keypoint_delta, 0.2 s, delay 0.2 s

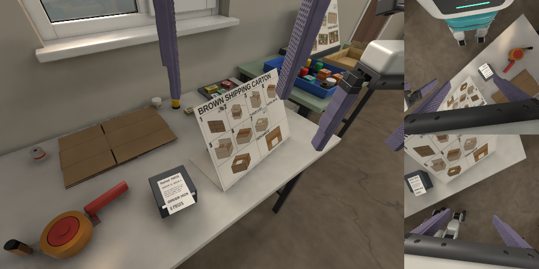R 280 240 236, 0 100 0, 100 0 0, 128. L 36 120 218, 0 100 0, -100 0 0, 128. Base. Head 0 43. Camera 575, 0 68 73, 100 0 0

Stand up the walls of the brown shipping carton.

R498499499501500500501499500 L499499498500500500500500500 B509500527
